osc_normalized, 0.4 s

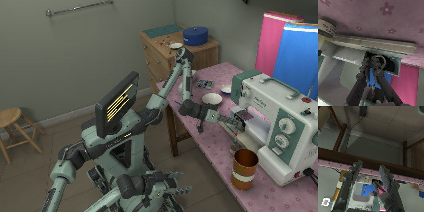R 452 118 733, 15 82 -55, -98 18 0, 55. L 419 456 814, 52 73 -45, -84 33 -42, 6. Camera 814 -122 1445, -71 37 -60, 55 82 -14

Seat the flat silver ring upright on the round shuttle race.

[0.000, 0.000, 0.000, 0.000, 0.000, 0.000, 0.06, 0.006, 0.024, -0.001, 0.000, 0.000, 0.000, 1.00]
